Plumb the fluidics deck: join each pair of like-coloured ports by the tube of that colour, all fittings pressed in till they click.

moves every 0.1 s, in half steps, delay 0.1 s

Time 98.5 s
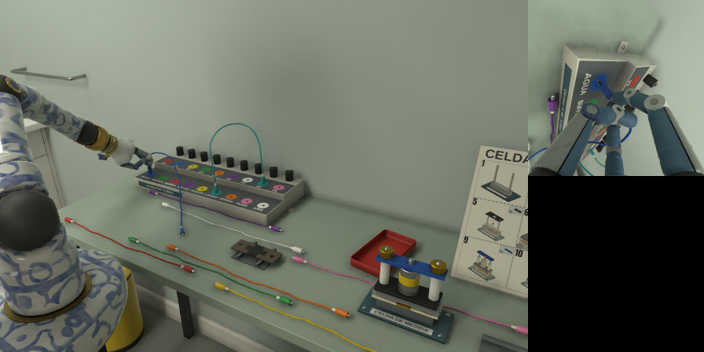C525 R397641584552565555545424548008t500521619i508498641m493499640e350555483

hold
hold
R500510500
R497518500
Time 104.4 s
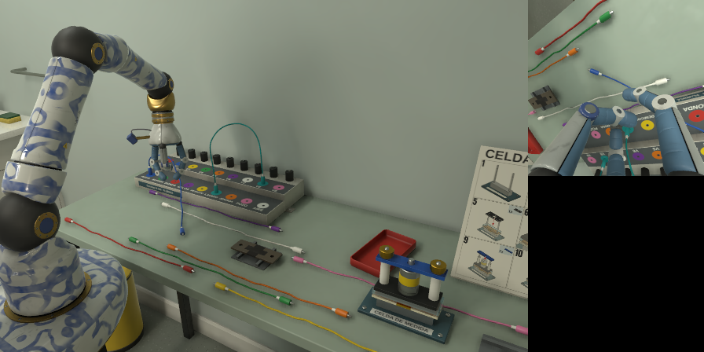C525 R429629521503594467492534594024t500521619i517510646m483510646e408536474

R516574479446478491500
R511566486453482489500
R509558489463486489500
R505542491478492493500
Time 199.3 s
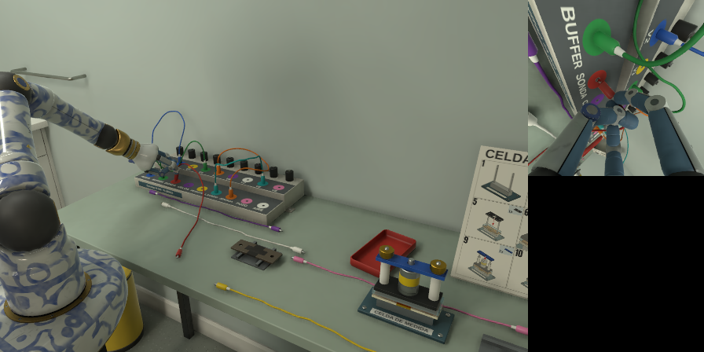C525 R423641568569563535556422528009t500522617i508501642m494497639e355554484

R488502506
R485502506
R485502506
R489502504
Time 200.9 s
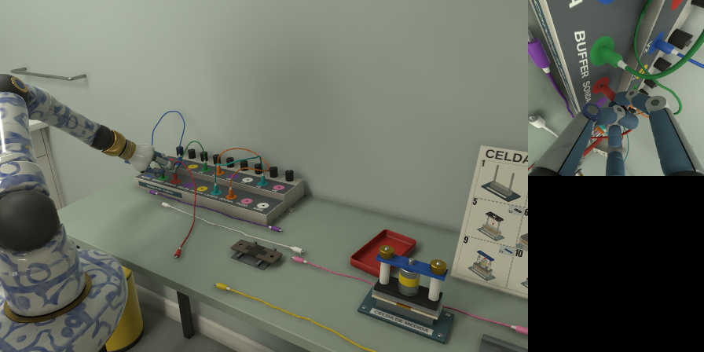C525 R419643568570563535556422528009t500522617i508503642m494504641e353555484

R496520499
hold
Rt500499501
hold
Rt500499502
R499520502
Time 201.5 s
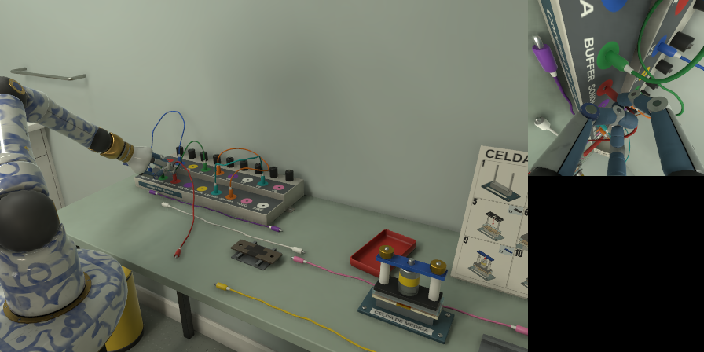C525 R419643568570562535556422528011t500521618i508506643m494506642e352556484

R496524499
R494528498
R494530498
R497528500
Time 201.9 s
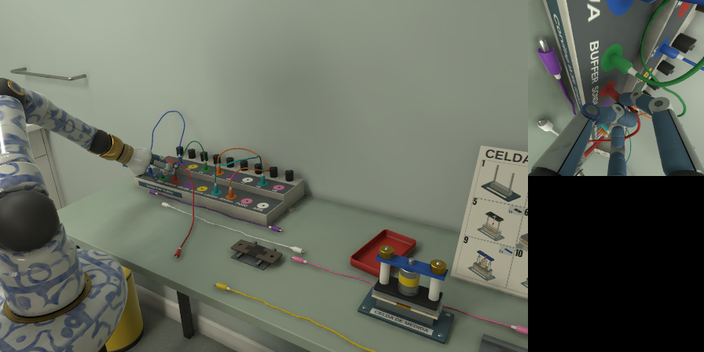C525 R418645568570562535555421528015t500521619i510510644m493508642e350558485

hold
hold
hold
hold
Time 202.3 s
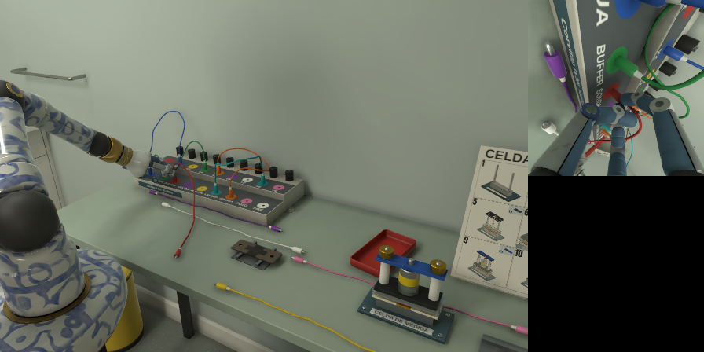C525 R418646567570562535555421527015t500521619i510511645m492509643e350558485

R502506504
R506496505
R508488506
R506486505
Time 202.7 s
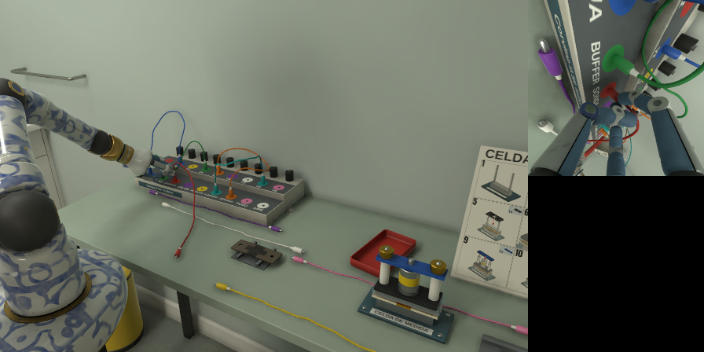C525 R419644568570563535556422528009t500521619i509504643m493502641e352556485

R503490502i484496490m516494489
R500494500502500501500i485499492m516498490
Rt500501499
Rt500501498
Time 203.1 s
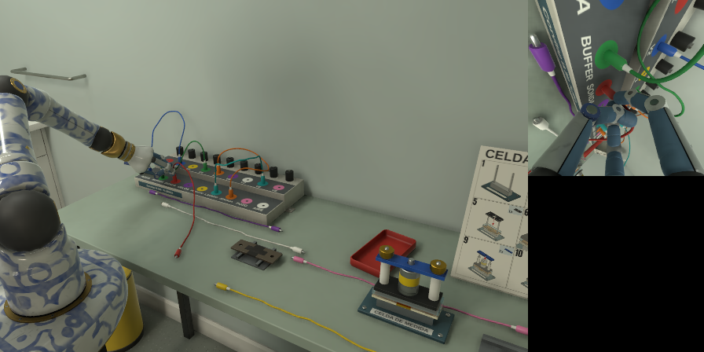C525 R419643568569563535556422528008t500521619i508501642m493499641e352555484

hold
Ri504503500m496503501
Rt500500501i510506499m488506501
Rm489505499
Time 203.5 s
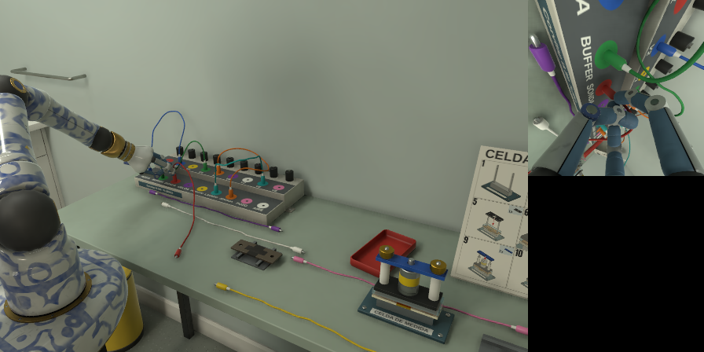C525 R419643568569563535556422528012t500522618i511503642m491502641e352555484

Rt500499502i513508501m486508502
Ri505505503m495505504
Ri500503504m500504505
Rt500501498i497500504
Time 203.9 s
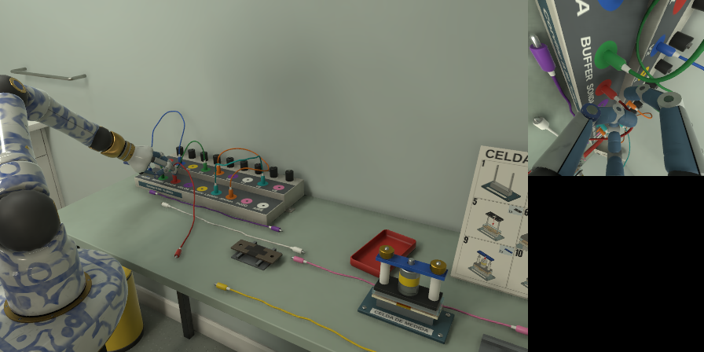C525 R419643568569563535556422528028t500521620i520510644m480509645e352555484

Rt500501497i496499502m503500502
R500500500m502500501
Rt500500499i498500500
hold
Rt500500501
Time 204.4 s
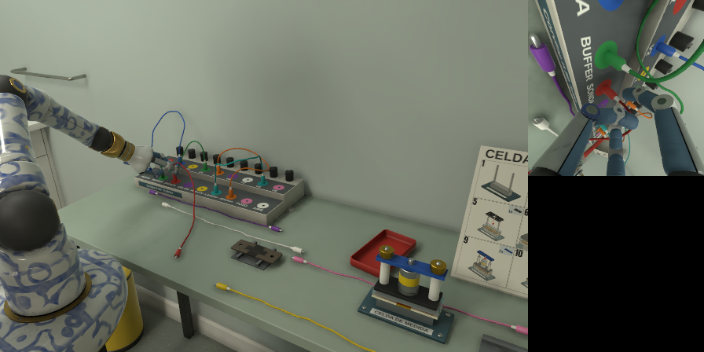C525 R419643568569563535556422528024t500522618i516509646m483510646e352555484

Rt500500502
hold
R497496498t500499502
R492490494
R486476489
R481464485499498502500
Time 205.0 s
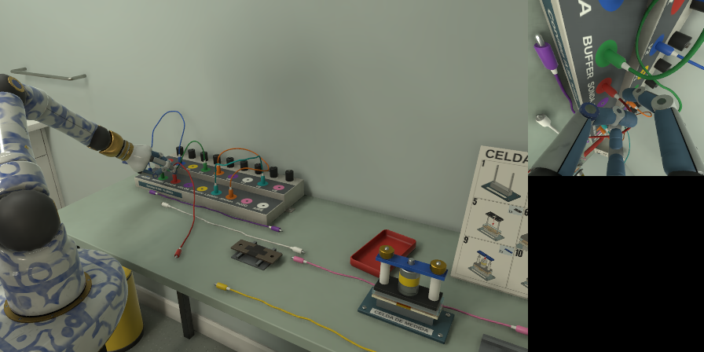C525 R417641567569563535556422528023t500521620i516509646m483510646e352553482

R483452479494496511500
R492444474487494520500
R503444470480490533500
R512444464474486541500
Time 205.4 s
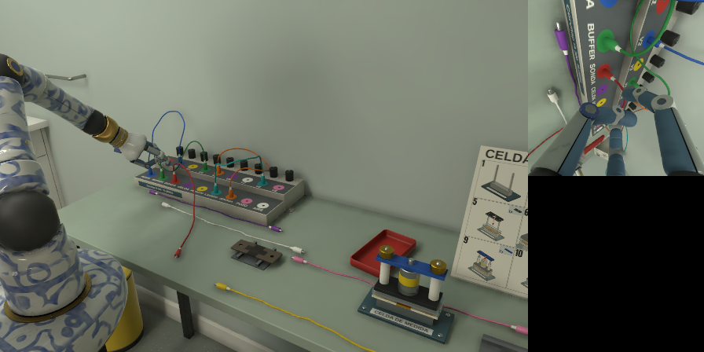C525 R414630562558575533565433537023t500521620i516509646m483510646e363538475

R521448456470482545500
R528456444470478545500
R533468427469474544500
R537478412467472540500
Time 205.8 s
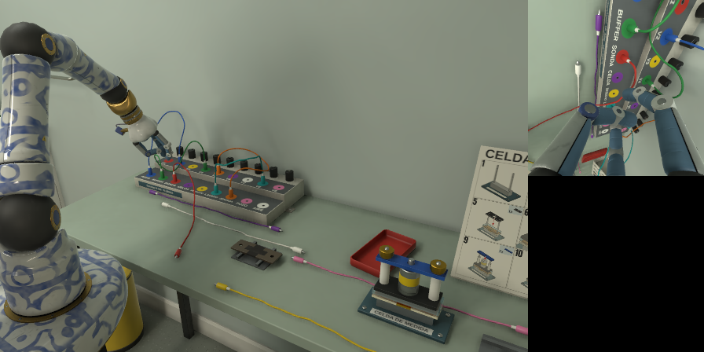C525 R419621549527594521573466559023t500521620i516509646m483510646e388526464

R539488404469470534500
R542496396471468528500
R544498390473466522500
R544502387475466519500
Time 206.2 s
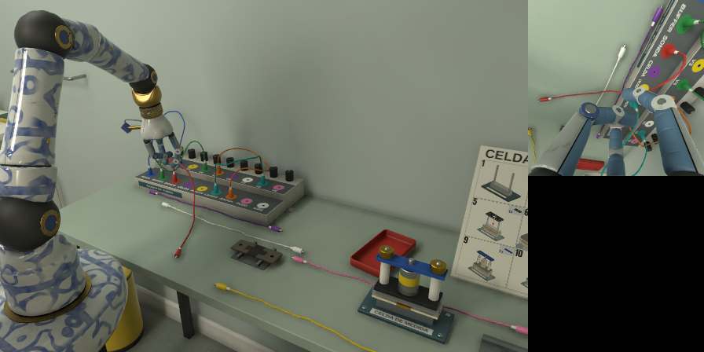C525 R426620527504600505561494579023t500521620i516509646m483510646e398522455

R544508390474466518500
R543516394471466515500
R539532404463468515500
R533548414458470516500
